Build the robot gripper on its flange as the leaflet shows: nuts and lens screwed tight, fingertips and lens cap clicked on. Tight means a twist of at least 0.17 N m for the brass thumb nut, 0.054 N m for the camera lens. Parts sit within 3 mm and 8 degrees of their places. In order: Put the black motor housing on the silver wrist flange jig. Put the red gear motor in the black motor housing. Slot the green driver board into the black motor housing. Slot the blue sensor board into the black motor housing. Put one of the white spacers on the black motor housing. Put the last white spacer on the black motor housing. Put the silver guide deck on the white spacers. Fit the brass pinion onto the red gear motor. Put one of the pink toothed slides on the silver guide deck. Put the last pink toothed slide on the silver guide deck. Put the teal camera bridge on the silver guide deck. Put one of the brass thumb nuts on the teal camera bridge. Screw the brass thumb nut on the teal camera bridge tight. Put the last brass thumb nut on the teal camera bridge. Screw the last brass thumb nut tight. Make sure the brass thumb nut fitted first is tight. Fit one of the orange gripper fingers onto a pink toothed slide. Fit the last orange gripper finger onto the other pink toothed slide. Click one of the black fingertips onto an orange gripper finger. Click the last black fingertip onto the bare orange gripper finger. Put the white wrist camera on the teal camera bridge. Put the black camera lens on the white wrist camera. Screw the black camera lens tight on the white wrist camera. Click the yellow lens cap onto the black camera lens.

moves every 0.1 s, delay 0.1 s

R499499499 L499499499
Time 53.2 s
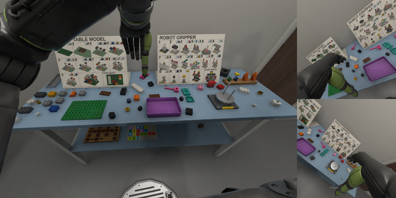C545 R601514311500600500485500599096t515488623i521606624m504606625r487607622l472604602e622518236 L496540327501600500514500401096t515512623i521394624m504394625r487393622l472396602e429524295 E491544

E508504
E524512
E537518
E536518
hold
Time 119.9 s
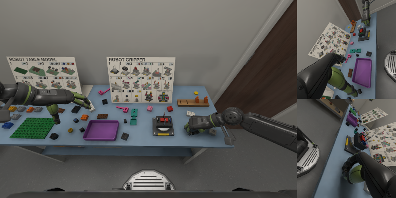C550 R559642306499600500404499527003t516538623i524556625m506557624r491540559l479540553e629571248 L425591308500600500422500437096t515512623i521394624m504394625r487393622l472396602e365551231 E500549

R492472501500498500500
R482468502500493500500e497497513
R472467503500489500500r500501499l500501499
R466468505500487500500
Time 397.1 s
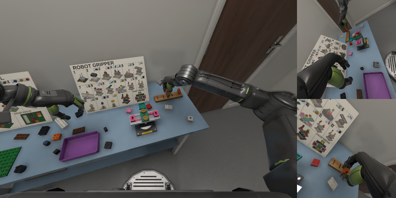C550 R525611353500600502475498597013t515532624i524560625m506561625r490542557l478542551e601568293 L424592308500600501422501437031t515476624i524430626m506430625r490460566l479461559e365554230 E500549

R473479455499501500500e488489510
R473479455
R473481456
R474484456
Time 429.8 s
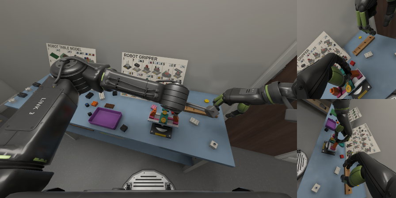C550 R575592305500600501423500564025t515527624i524567625m507567625r490540566l478539559e632551227 L533601314503600500455501411009t514466623i523446624m506438625r489457556l478458551e445549312 E500549

L498500498500503500500
L499501499
L499501499500501500500
hold
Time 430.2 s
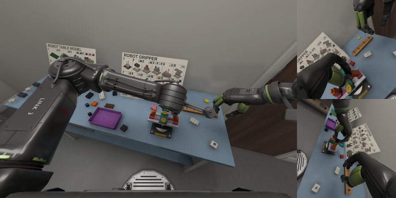C550 R575592305500600501423500564025t515527624i524567625m507567625r490540566l478539559e632551227 L533601314503600500452501413009t514466623i523446624m506438625r489457556l478458551e444549312 E500549

hold
L499499499
hold
Lt499489497i500501500m500509496
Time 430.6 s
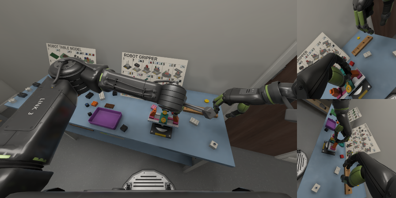C550 R575592305500600501423500564025t515527624i524567625m507567625r490540566l478539559e632551227 L533601313503600500451501413009t515466623i523446624m506438625r489457556l478458551e444549312 E500549

Lt501500500i500500501m500501500
Lt500502500i500498500m500498500
Lt499504500i500496500m500496500
Lt499504500i500495500m500496500
Li500496500m500497500
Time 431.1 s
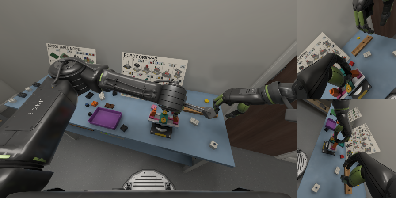C550 R575592305500600501423500564025t515527624i524567625m507567625r490540566l478539559e632551227 L533601313503600500451501413016t515469624i524443624m506435625r489457556l478458551e444549312 E500549

Lt500502500i500494500m500499500r500502504l501502502
Li500494501r500501503l500501503
Lt501502501i500494501r500502507l501502506
Lr500500504l500501504
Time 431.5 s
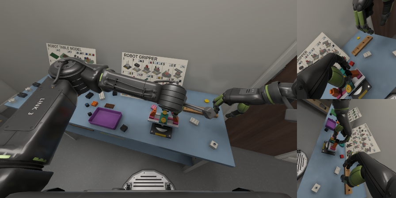C550 R575592305500600501423500564025t515527624i524567625m507567625r490540566l478539559e632551227 L533601313503600500451501413022t514472624i524436625m506433625r490458559l478459553e444549312 E500549

Li500498500r500500504
Lr500500502l500500502
Lr500500502
L498492499l501500502
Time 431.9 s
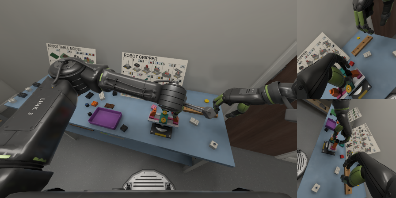C550 R575592305500600501423500564025t515527624i524567625m507567625r490540566l478539559e632551227 L533601313503600500451501413025t515473625i524433625m506433625r490459564l478460558e444549312 E500549

L498479499r500500501
L487474501500497500500r500501501
L468480505500493500500
L452488508500489500500r500501501e463491495
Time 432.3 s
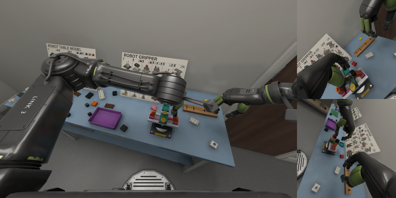C550 R575592305500600501423500564025t515527624i524567625m507567625r490540566l478539559e632551227 L526593315503600500455501410025t515473625i524433625m506433625r490459565l479461559e438545311 E500549

R498498499500500500500 L446495509500488501500
L444499509500488501500
L444500510500489501500
L446499510500489501500e455501484
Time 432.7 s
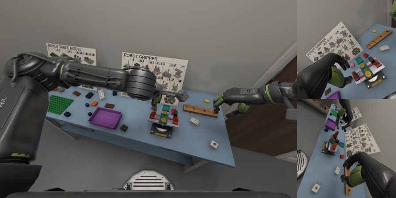C550 R575592305500600501423500564025t515527624i524567625m507567625r490540566l478539559e633551227 L503592320502600501472501404025t515473625i524433625m506433625r490460566l479460559e418544307 E500549

L446499509500487501500e457499481
L445499509500486501500e459500478
L444499509500486501500e460502475
L444498510500487500500e461502471
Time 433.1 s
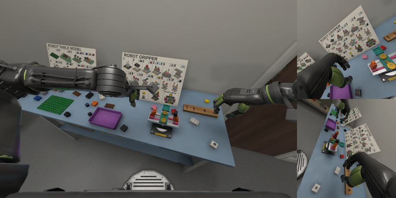C550 R575592305500600501423500564025t515527624i524567625m507567625r490540566l478539559e633551227 L480592325502600501492501400025t515473625i524433625m506433625r490460566l479460559e399545297 E500549

L444500510500487500500e461503468
L445500510500487501500
L445500510500487501500
L446504509500487501500
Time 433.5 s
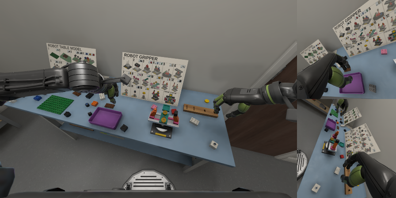C550 R575592306500600501423500564025t515527624i524567625m507567625r490540566l478539559e633551227 L456592330501600501512501401025t515473625i524433625m506433625r490460566l479460559e383547283 E500549

L447510509500487501500
L450518509500488501500
L453527508500489501500e483510473
L458533507500491500500e488510478
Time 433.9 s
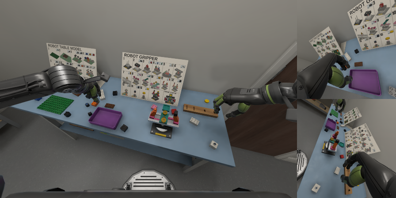C550 R575592306500600501423500564025t515527624i524567625m507567625r490540566l478539559e633551227 L434600335500600501529501404025t515473625i524433625m506433625r490460566l479460559e375551271 E500549

L462538507500491500500e491510482
L463541506500491500500
L464542506500491501500
L466541506500492501500
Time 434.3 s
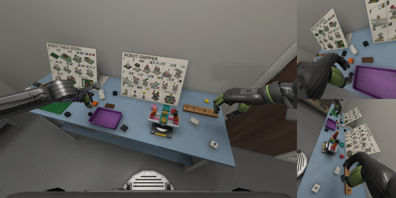C550 R575592306500600501423500564025t515527624i524567625m507567625r490540566l478539559e633551227 L418618339500600500542500409025t515473625i524433625m506433625r490460566l479460559e371556264 E500549

L470541505501492500500
L477536503501494500500
L489527501
L497517500
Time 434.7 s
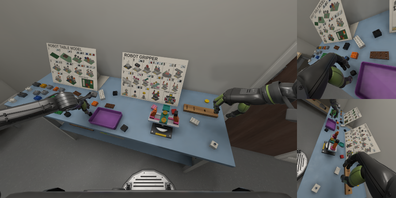C550 R575592306500600501423500564025t515527624i524567625m507567625r490540566l478539559e633551227 L408634341500600500549500413025t515473625i524433625m506433625r490460566l479460559e372561264 E500549

L500509499
L500504499
hold
hold
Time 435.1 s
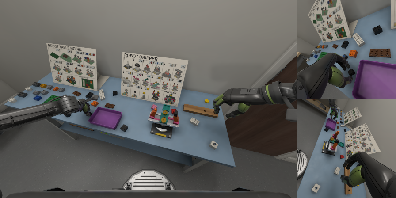C550 R575592306500600501423500564025t515527624i524567625m507567625r490540566l478539559e633551227 L408637341500600500549501413025t515473625i524433625m506433625r490460566l479460559e372562264 E500549

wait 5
L501499500
hold
hold
hold
L499503502500499500500
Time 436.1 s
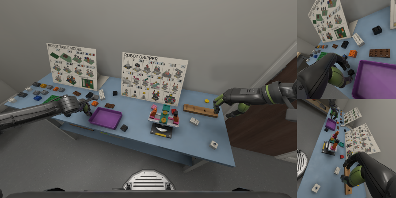C550 R575592306500600501423500564025t515527624i524567625m507567625r490540566l478539559e633551227 L408637341500600500549501413025t515473625i524433625m506433625r490460566l479460559e372562264 E500549

L499508504500498500500
L500510503
L500509500
hold
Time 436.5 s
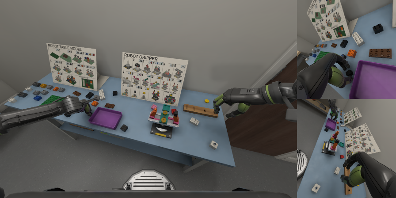C550 R575592306500600500423500564025t515527624i524567625m507567625r490540566l478539559e633551227 L408641342500600500550500414025t515473625i524433625m506433625r490460566l479460559e373563266 E500549

hold
L500499499
hold
Lt500494500i500504500m500504500
hold
Li500504500m500504500
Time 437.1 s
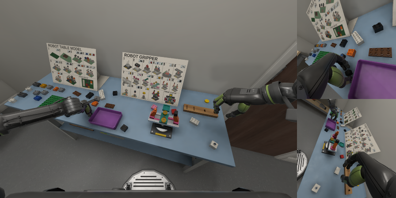C550 R575592306500600501423500564025t515527624i524567625m507567625r490540566l478539559e633551227 L408641342500600500550500414024t515473625i524434625m506434625r490460566l479460559e373564266 E500549

Lt500495500i500504500m500505500
Lt500495500i500504500
Lt500495500i500504500m500505500
Lt500495498i500501499m500502499
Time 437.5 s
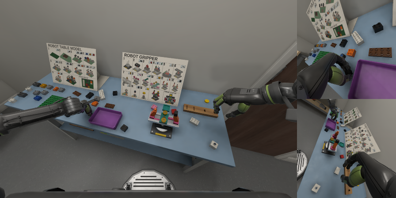C550 R575592306500600501423500564025t515527624i524567625m507567625r490540566l478539559e633551227 L408641342500600500550500414013t515467625i524439625m506439625r490460566l479460559e373564266 E500549

Lt501485495i499506498m500506497r500500498l500500499
Lt502476490i498510496m499510495r500500497l500500497
Lt502475489i498512495m499512494l501500497
Li498513496r500500497
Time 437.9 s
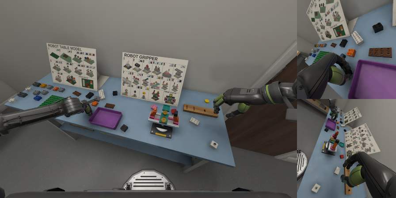C550 R575592306500600501423500564025t515527624i524567625m507567625r490540566l478539559e633551227 L408641342500600500550500414010t515464624i524439625m506440625r490460564l478460557e373564266 E500549

L500497499r500500497l501499498
L501486499l500500498e499491500
L503473499500501500500t503476490r500500497l500500498e497487497
L509463498500507500500l500500498
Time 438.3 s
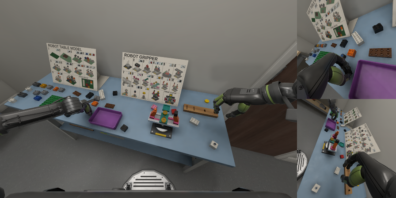C550 R575592306500600501423500564025t515527624i524567625m507567625r490540566l478539559e633551227 L408638342500600500550501414009t515464624i524440626m506440625r490460561l479460555e373561266 E500549

L517458496500514500500i497513495r500499497l500499498
R500499499 L523454495500518500500
L526454494500519500500
L527453494500520500500r500499499l500499498
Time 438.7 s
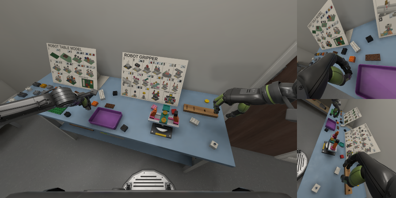C550 R575592306500600501423500564025t515527624i524567625m507567625r490540566l478539559e633551227 L416619341499600501531501405009t515464624i523440625m506440625r490459558l478459552e370556262 E500549

L528453494500521500500
L530455494499521499500
L533459493499522499500r500499499
L537467492500525500500e504488509
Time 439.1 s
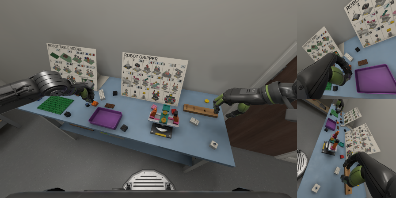C550 R575592306500600501423500564025t515527624i524567625m507567625r490540566l478539559e633551227 L429599338500600501500501400009t515464624i523440625m506440625r490458557l478458551e371551263 E500549

L540475492500528500500e505490512
L542484492500531499500e508492515
L544491491500532499500
L547495490500533499500
